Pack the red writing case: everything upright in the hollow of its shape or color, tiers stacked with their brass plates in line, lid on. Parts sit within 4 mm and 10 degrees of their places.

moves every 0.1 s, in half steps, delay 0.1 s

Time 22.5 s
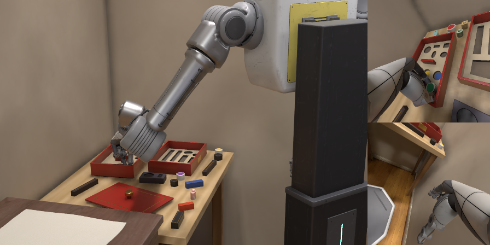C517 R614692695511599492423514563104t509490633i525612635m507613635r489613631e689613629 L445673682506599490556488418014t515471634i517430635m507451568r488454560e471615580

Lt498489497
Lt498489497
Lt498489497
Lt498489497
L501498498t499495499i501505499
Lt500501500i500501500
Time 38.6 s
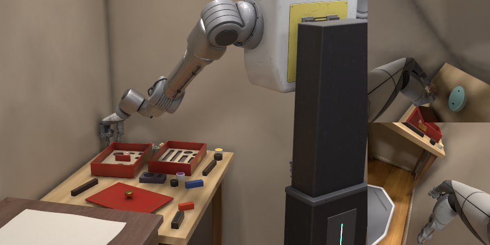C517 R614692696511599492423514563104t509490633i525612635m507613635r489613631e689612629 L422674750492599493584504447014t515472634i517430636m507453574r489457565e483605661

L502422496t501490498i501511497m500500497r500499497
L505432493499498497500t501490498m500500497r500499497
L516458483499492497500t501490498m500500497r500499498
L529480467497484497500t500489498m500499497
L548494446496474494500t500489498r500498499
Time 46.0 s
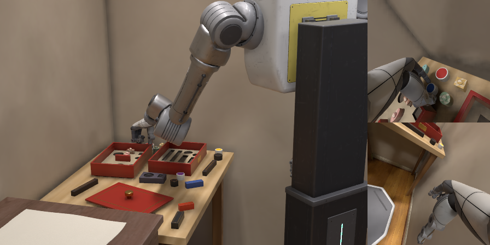C517 R614692696511599492423514563104t509490633i525612635m507613635r489613631e689613629 L456678741498600503576503435020t514476635i517427636m507453580r489457571e489623635

Lt501494500i500506500
Li500506500
Lt500498499i500504499
Lt501494498i501508497m500500498r500500499
Lt501489497i502511496m500500496r500500497
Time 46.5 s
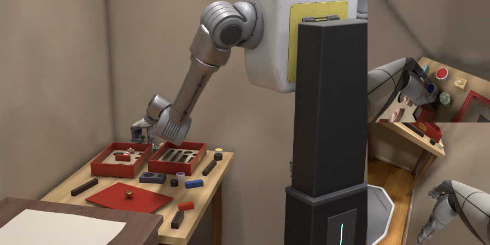C517 R614692696511599492423514563104t509490633i525612635m507613635r489613631e689613629 L456677741498600503576503435015t515473634i517431636m507453580r489457571e489623635

Lt501487497
L501490498t501487497i501510497m500500497r500500497
L501476498t501487497m500500497r500500497
L501448498t501488497m500500497r500500497
L499424497t501488497m500500497r500500497
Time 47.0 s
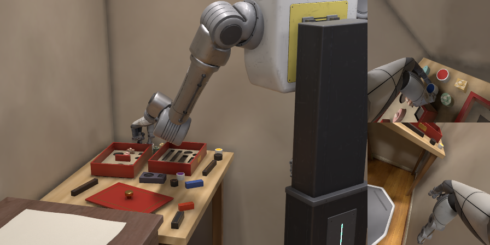C517 R614692696511599492423514563104t509490633i525612635m507613635r489613631e689613629 L456673741498600503576503435014t515472634i517432635m507453574r489457566e489623635

L499420497500502500500t501488497m500500497r500499497
L499434491500504500500t501488497m500500497r500499497
L496462472498516499500t501488498m500500497r500499497
L490484450496530498500t501489498m500500497r500499498
L484496420494550498500t501489498i502511497m500499498e434488403
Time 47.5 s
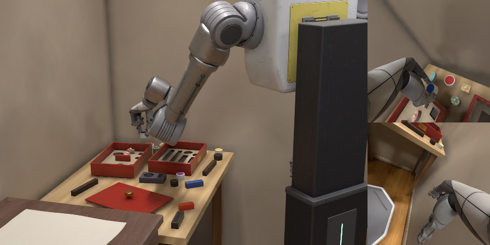C517 R614693696511599492423514563104t509490633i525612635m507613635r489613631e689613629 L454659734499600502565502424014t515472634i516431635m507453569r489455561e483622629

L481498395493566495500t501488497m500499498r500498499
L480500377493576495500t500488497m500499499
L481498373493580495500t500488497
L482498378493576497500t500488497
L483498389493570497500t500489497
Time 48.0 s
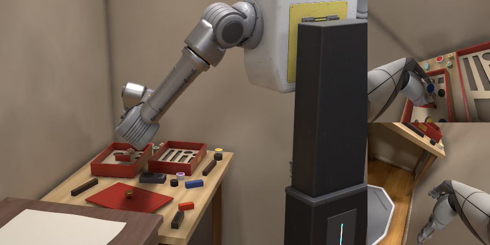C517 R614692695511599492423513563104t509490633i525612635m507613635r489613631e689612629 L450659707499600496511497401014t515472634i517431635m507452568r489453560e460609597

L488504415493554497500t500489497
L493508445494536498500t500489497
L497514471496518498500t500488498
L499514487t500488498
L502510496t500488498
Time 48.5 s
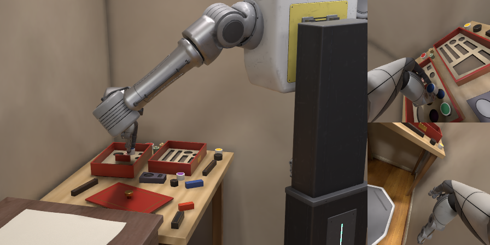C517 R614692696511599492423514563104t509490633i525612635m507613635r489613631e689613629 L448662694498600493482493402015t515472634i517431635m507452568r489453560e452599587

Lt500488497
Lt500488497
Lt500488497
Lt500489497
Lt500489497
Lt500488497
Lt500488497i501511497
Lt500488497
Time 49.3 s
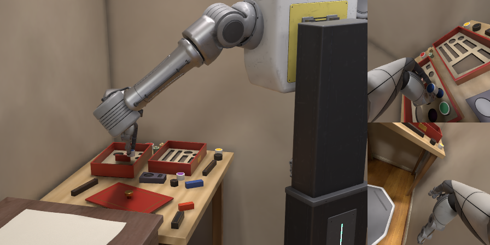C517 R614692695511599492423514563104t509490633i525612635m507613635r489613631e689613629 L448663694498600493482493402014t515472634i517431635m507452568r489453560e452599587

Lt500488497
Lt500489498
Lt500489498
Lt500489498
L503498499t500488497
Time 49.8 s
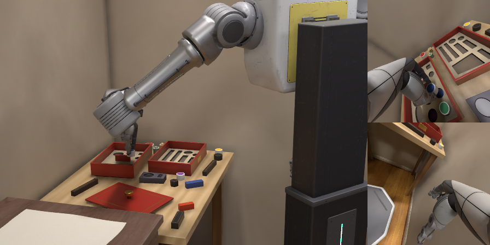C517 R614692695511599492423514563104t509490633i525612635m507613635r489613631e689613629 L448663694498600493482493402014t515472634i517431635m507452568r489453560e452599587

Lt500488497
Lt500488497
Lt500489497
Lt500489497
L503500499t500489497
L503502499t500489498
L503510499500502500500t500489498
L503522499t500489498
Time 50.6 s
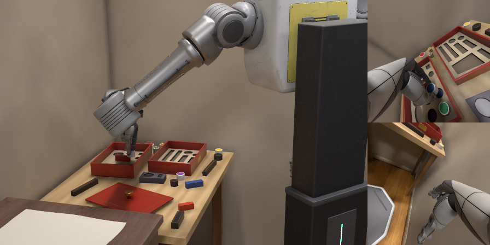C517 R614692695511599492423514563104t509490633i525612635m507613635r489613631e689613629 L448664694499600493482492402015t515472634i517431635m507452568r489453560e453599588

L503534499502502501500t500488497
L503540499t500488497
L503536499t500488497
L501528498t500489497
L503516499t500489497
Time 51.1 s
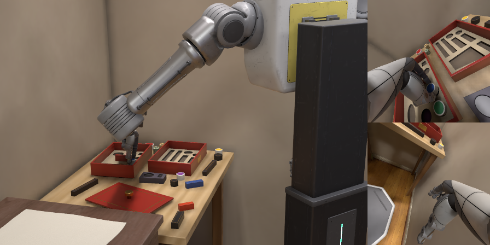C517 R614692695511599492423514563104t509490633i525612635m507613635r489613631e689613629 L448673694498600493481493402014t515472634i517431635m507452568r489453560e455603589

L503506499t500489497
L503500499t500489498
Lt500489498
Lt500489498
Lt500488497
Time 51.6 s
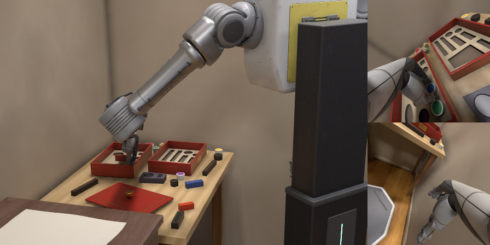C517 R614692695511599492423514563104t509490633i525612635m507613635r489613631e689613629 L448674694498600493481493402014t515472634i517431635m507452568r489453560e456603589

Lt500488497
Lt500494499i501506499
L501500498t500501500i500501500
Li500499500
Lt500501500
Li500499500
L503496499t500501500i500498500
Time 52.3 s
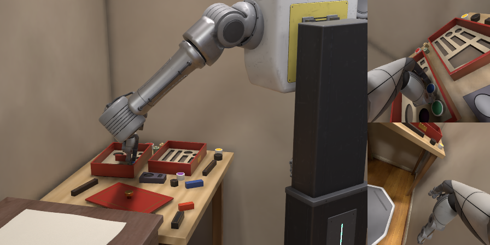C517 R614692695511599492423514563104t509490633i525612635m507613635r489613631e689613629 L448674694498600494481493402017t514474634i517430635m507452568r489453560e456603589

L503490499t499504500i500494500m500500501
L503482499t499508500i500488500m500500502r500502505
L503466499i500491500m500502508r500503507
L503448499t500503500m500501509r500503507
L504444506m500501508r500501506
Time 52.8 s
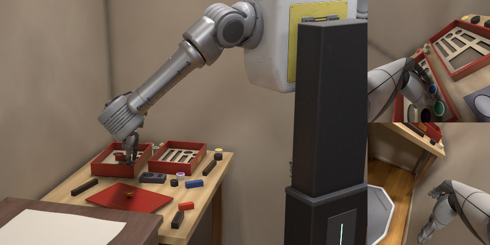C517 R614692695511599492423514563104t509490633i525612635m507613635r489613631e689613629 L448669693498600493481493402029t513481634i517419635m507453573r489456566e454601587

L508456516t500498500m500500505
L519474538503500499500r500500503
L530488562
L541496584505498498500
L547498600507498499500m500500501
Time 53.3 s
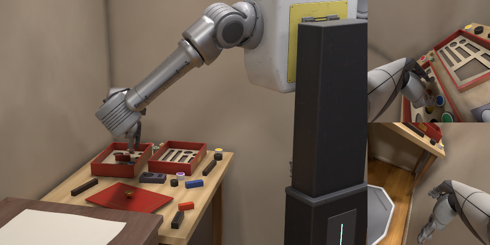C517 R614692695511599492423514563104t509490633i525612635m507613635r489613631e689613629 L452662703499600495481495402027t514480634i517419635m507453579r489457571e454603597

L553498607507498499500
L554496609506498500500
L554498609506498500500
L552498610506500500500
L548500602507500499500
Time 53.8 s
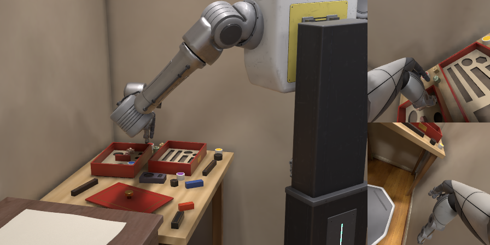C517 R614692695511599492423514563104t509490633i525612635m507613635r489613631e689613629 L465662731500600500483500402027t514480634i517419635m507453580r489457571e462609623

L544502587507498499500
L532514563506498500500
L519526538
L508530516
L503522503
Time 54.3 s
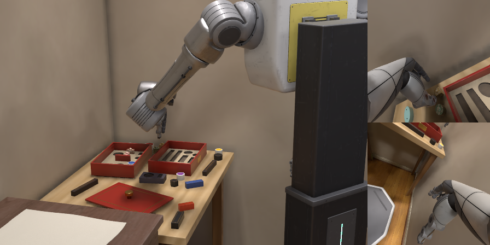C517 R614692696511599492423514563104t509490633i525612635m507613635r489613631e689612629 L474666749501600503483503401027t514479634i517419635m507453580r489457571e470611636

L501512498
hold
L501500498
hold
hold
hold
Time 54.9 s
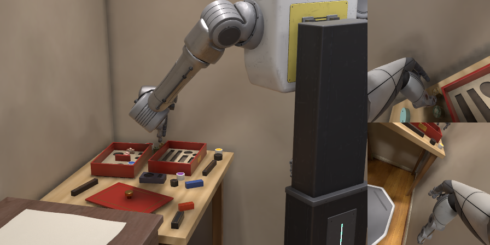C517 R614692696511599492423514563104t509490633i525612635m507613635r489613631e689612629 L474668750501600504483504401027t514479634i517419635m507453580r489457571e471612636

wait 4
L499500497
hold
L499498497
hold
hold
L501504498t501498500i500502500
L501512498502498501500t501495500i500505500
L501526498t501495500
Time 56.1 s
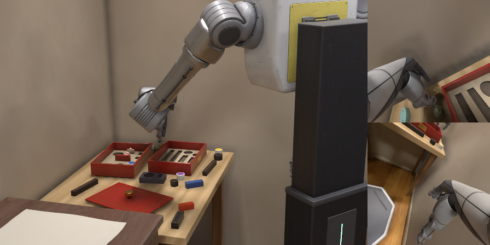C517 R614692695511599492423514563104t509490633i525612635m507613635r489613631e689612629 L474669750501600504483504401026t514479634i517420635m507453580r489457571e471612636

L500536500500496500500t501495500i500505500
L500532500t501496500i500505500
L501520498t501496500i500505500
L501508498t501496500i500505500
Lt501496500i500505500
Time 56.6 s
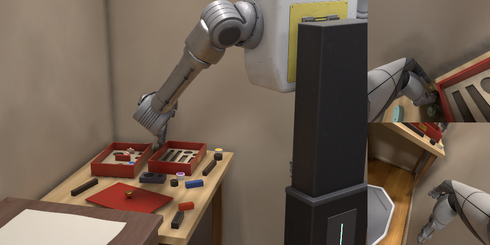C517 R614692696511599492423514563104t509490633i525612635m507613635r489613631e689612629 L474676750501600504485504401015t515472634i517428636m507453580r489457571e474614637

Lt501496500i500505500
Lt501496500i500505500
Lt501496500i500505500
Lt500497499i500503499
Lt501493498i501507498m500500498r500500498
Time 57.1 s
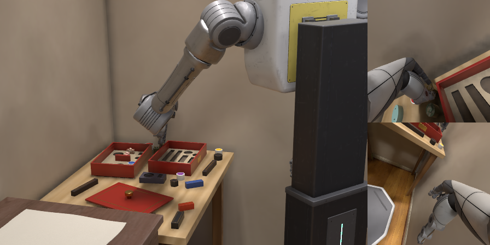C517 R614692695511599492423514563104t509490633i525612635m507613635r489613631e689612629 L474677750501600504485504401009t515468635i517433636m507453580r489457571e474614637

Lt501489496i502511496m500500496r500500497
L501496498t501489497r500500497
L501490498t501488497i502512496m500500496r500500497
L501478498t501488497m500500497r500500497
L499454497t501488497i501511497m500500497r500500497
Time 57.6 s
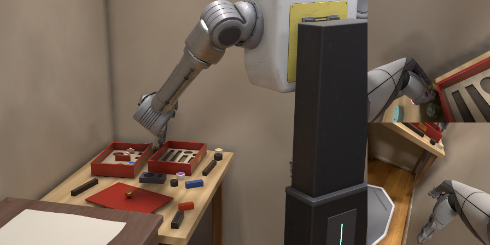C517 R614692696511599492423514563104t509490633i525612635m507613635r489613631e689612629 L474675750501600504485504401007t516467634i517434635m507453575r489457567e474613637

L499430497t501488497m500500497r500500497
L500422496t501488497m500500497r500499497
L498430490502502501500t501488497m500500497r500499497
L484454476505502498500t501488497m500500497r500499497
L469478455510502498500t501488497m500500497r500499498
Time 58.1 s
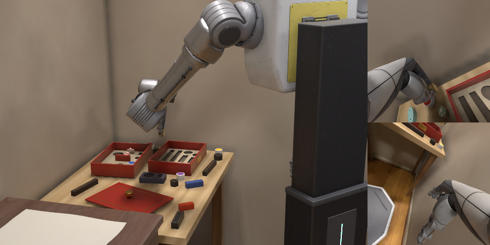C517 R614693696511599492423514563104t509490633i525612635m507613635r489613631e689612629 L472659748500600506485506401007t516467634i517434636m507453571r489456562e468610633

L451494430514504497500t501489497m500499498
L439498412519506497500t501489497i502512496m500499498r500498499
L434500408519506495500t501489497m500499499
L440500415517504496500t501488497
L456506439512504496500t501488497
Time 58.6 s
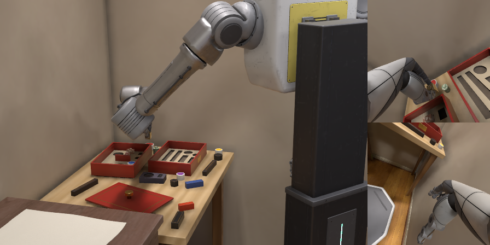C517 R614692695511599492423514563104t509490633i525612635m507613635r489613631e689612629 L458658728504598521481521404008t516467634i517434635m507452568r489453560e459608608

L473512461508502497500t501488497
L486514481t501488497
L497514492t501488497
L502508496500502500500t501488497
Lt501488497
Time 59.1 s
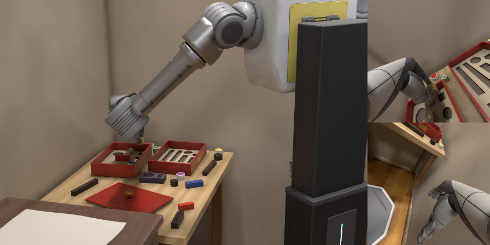C517 R614692696511599492423514563104t509490633i525612635m507613635r489613631e689613629 L454661723505597524480525405008t516467634i517434635m507452568r489453560e457607602

Lt501488497
Lt501488497i502511497
L502500501t501488497
Lt500488497
Lt500488497
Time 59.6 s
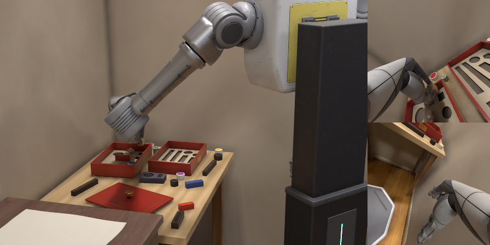C517 R614692695511599492423514563104t509490633i525612635m507613635r489613631e689613629 L454662723505597524480525405008t516467634i517434636m507452568r489453560e457607602

Lt500488497
Lt500488497
Lt500488497
Lt500488497
L503500499500498500500t500488496
L503504499500496500500t500488496
L503516499502492501500t500489497
L502528501501492503500t500489497
L502538501499494502500t500489497
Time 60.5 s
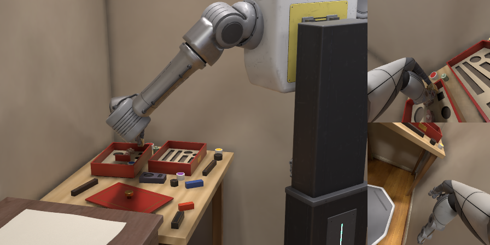C517 R614692695511599492423514563104t509490633i525612635m507613635r489613631e689613629 L454664723505597525483525405008t516467634i517434636m507452568r489453560e460610602

L502538501t500488497
L503534499t500488497
L503522499t500488497
L503510499t500488497
L501504498t500488497
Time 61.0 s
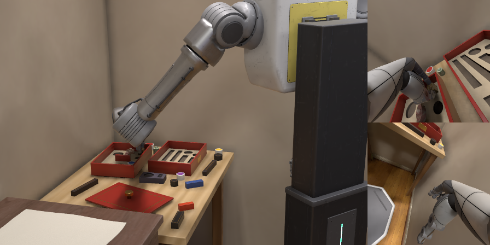C517 R614692695511599492423514563104t509490633i525612635m507613635r489613631e689613629 L454673724503597524485524404008t516467634i517434636m507452568r489453560e463612604

Lt500488497
Lt500488497
Lt500489497
Lt500488497
Lt500488497
Lt500488497
Lt500494498i500506498
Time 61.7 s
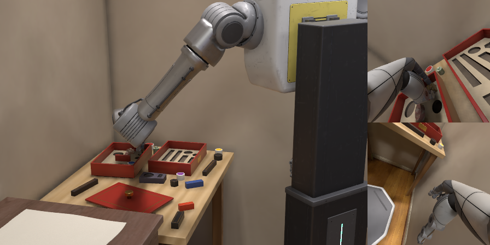C517 R614692695511599492423514563104t509490633i525612635m507613635r489613631e689613629 L454673724503597524485524404008t516467634i517434636m507452568r489453560e463612604

Lt500500499i500501500
L503500499t500501500i500499500
hold
Lt500501500i500499500
Li500498500
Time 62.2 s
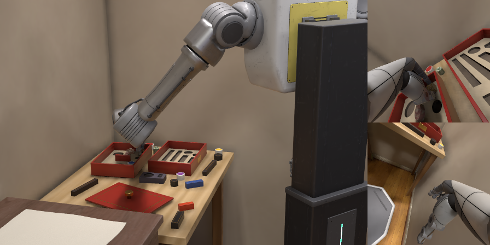C517 R614692695511599492423514563104t509490633i525612635m507613635r489613631e689613629 L454673723503597524485525404010t515468634i517432636m507452568r489453560e463612604

L500498500t499504500i500495500
L500496500t499505500i500494500
L501488498t499505500
L503480499i500495500
L503466499t500499500m500500501r500501501
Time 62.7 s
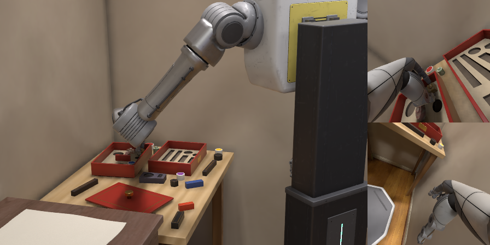C517 R614692695511599492423514563104t509490633i525612635m507613635r489613631e689613629 L454671723503597524485525404018t515474634i517427636m507452568r489453560e462612603

L503450499i499500500m500501504r500501503
L508448508498498499500t500498500i499502500m500501507r500501506
L518462518494492500500t500498500m500501508r500501506
L534480538487486501500m500500503r500501506
L552492556480478502500m499500502r500502505
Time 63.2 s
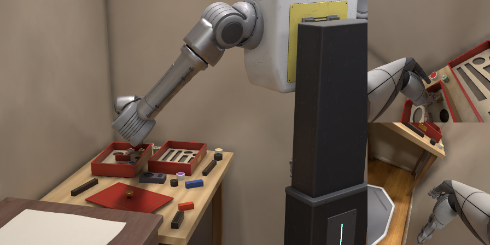C517 R614692695511599492423514563104t509490633i525612635m507613635r489613631e689613629 L457662727502598520490520403015t515471634i516427635m507453576r489455567e464613607

L558500563475476503500m499500502
L552504558478478502500r500501502
L537512541485484500500m500500502
L520526519493492501500m500500502
L507530503m500500503
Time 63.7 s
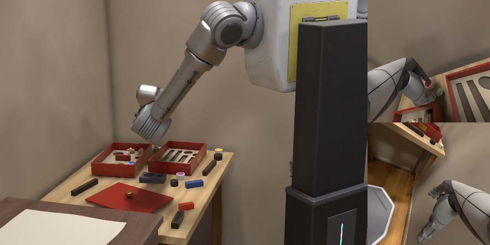C517 R614693696511599492423514563104t509490633i525612635m507613635r489613631e689612629 L468666739500600504506504400014t515471634i516428635m507454578r489457571e474618624

L502524496
L501512498500500500500
L501506498
hold
hold
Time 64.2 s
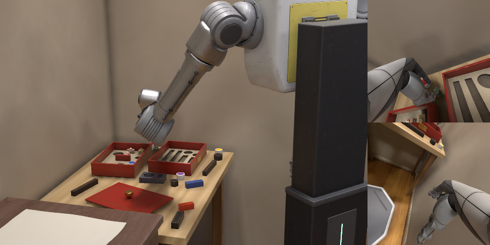C517 R614692696511599492423514563104t509490633i525612635m507613635r489613631e689612629 L468669739500600504506504400014t515471634i516428635m507454580r489457571e475619625

L501498498
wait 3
L500504500t499504500i500497500
L500512500i500496500
L501526498i500497500
L501536498
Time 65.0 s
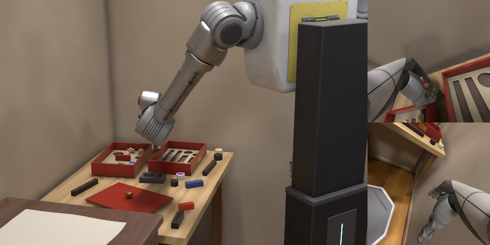C517 R614692696511599492423514563104t509490633i525612635m507613635r489613631e689612629 L468672739500600504506504400020t514475634i516424635m507453580r489457571e476619625

L501532498
L501518498
L501508498
hold
L501498498
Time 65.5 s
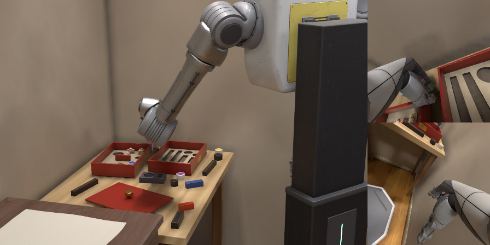C517 R614692695511599492423514563104t509490633i525612635m507613635r489613631e689612629 L468677739500600504506504400020t514475634i516424636m507453580r489457571e478620626

hold
Lt501497500i500502500
Lt501494500i500505500
L501500498
Lt501495500i500505500
Lt501496500i500505500
Li500505500
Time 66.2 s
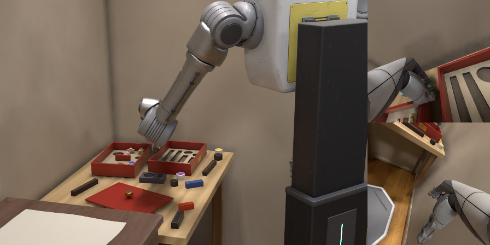C517 R614692695511599492423514563104t509490633i525612635m507613635r489613631e689612629 L468677739500600504506504400011t515468634i517430636m507453580r489457571e478620625

Lt500499499i500503499
Lt500494498i501507498m500500498r500500499
Lt501490497i502511497m500500496r500500497
Lt501488497i501510497
Lt501488497i501511497m500500496r500500497
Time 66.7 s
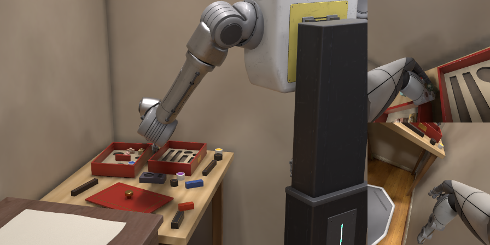C517 R614692696511599492423514563104t509490633i525612635m507613635r489613631e689612629 L468677739500600504506504400009t516468634i517432635m507453578r489457569e478620625

L501496498t501488497m500500497r500500497
L501490498t501488497m500500497r500500497
L501478498t501488497m500500497r500500497
L500454500t501488497m500500497r500499497
L500432500t501489497m500500497r500499497
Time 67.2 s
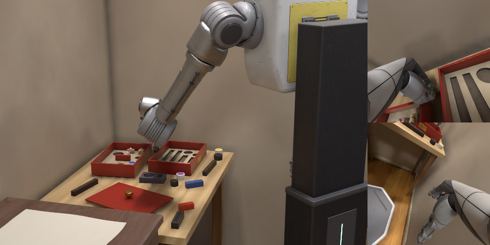C517 R614692696511599492423514563104t509490633i525612635m507613635r489613631e689612629 L468674739500600504506504400009t516468634i517432635m507453573r490457565e477620625

L499424497t501489497m500500497r500499497
L499432493t501489497m500500497r500499498
L490454483t501489497m500499498
L482478466t501489497m500499498r499498499
L465494442500498500500t501489497m500499499
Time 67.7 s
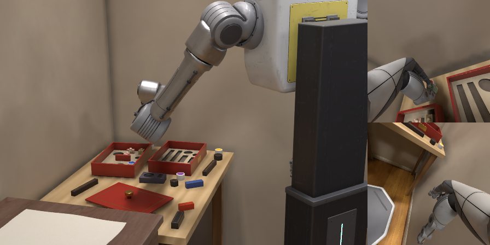C517 R614692696511599492423514563104t509490633i525612635m507613635r489613631e689612629 L467659737499600504506504400009t516468634i516432635m507452569r489455561e471617622

L452498422t501489497m500499499
L447498413t501489497
L450500417499498497500t501489497
L461504436t501489497
L474510459t501489497
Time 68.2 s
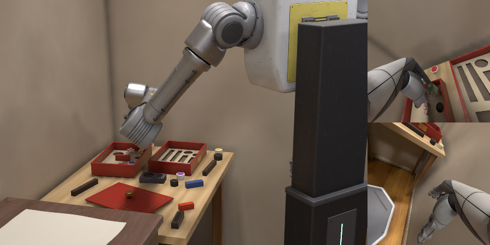C517 R614692695511599492423514563104t509490633i525612635m507613635r489613631e689612629 L454659718500600504508504400010t516468634i516432635m507451567r488453560e465614603

L487512479t500489497
L497512492t500489497
L501508498t500489497
Lt500489497
Lt500489497
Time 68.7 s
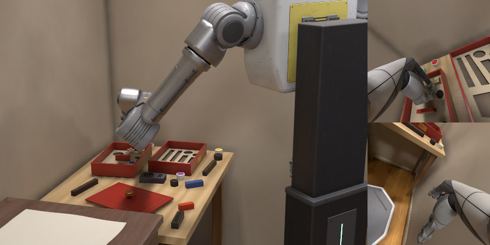C517 R614692695511599492423514563104t509490633i525612635m507613635r489613631e689613629 L452662714500600503508503400010t516468634i516432635m507451567r488453560e465614601

Lt500489497
Lt500489497
Lt500489497
Lt500489497
Lt500489497
Lt500489497
Lt500489497
Lt500489497
L503502499t500489497
L503506499t500489497
L503518499501500503500t500489497
L501528498t500489497
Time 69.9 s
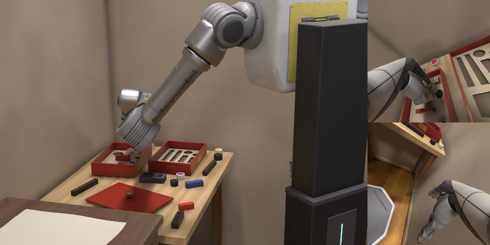C517 R614692695511599492423514563104t509490633i525612635m507613635r489613631e689613629 L452663714500600504508504400010t516468634i516432635m507451567r488453560e466615601

L501538498t500489497
L501540498t500489497
L503534499t500489497
L503522499t500489497
L501512498t500489497
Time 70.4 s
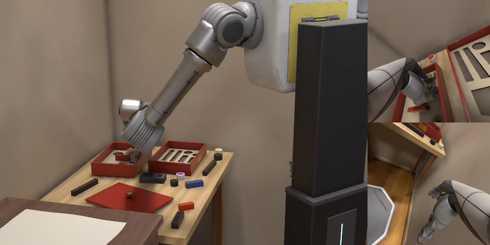C517 R614692695511599492423514563104t509490633i525612635m507613635r489613631e689613629 L452673714499600504508504400010t516468634i516432635m507451567r488453560e469617601

Lt500489497
Lt499489497
Lt499489497
Lt499489497
Lt499489497
Lt499492498i501508498
Lt500497499i501503499
L503500499t500501500i500499500
hold
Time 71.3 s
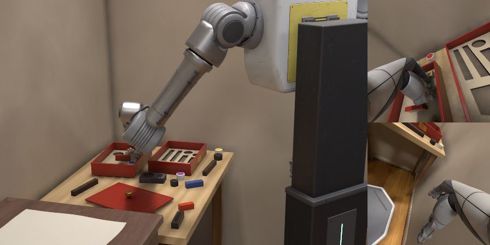C517 R614692695511599492423514563104t509490633i525612635m507613635r489613631e689613629 L452674714499600504508504400012t515469634i517431636m507451567r488453560e469617601

Lt500501500i500499500
L501496498t500501500i500499500
L501494498t500503500i500497500
L500486500t499506500i500493500m500501503r500501503
L500476500t499509500i500491500m500502507r500501506
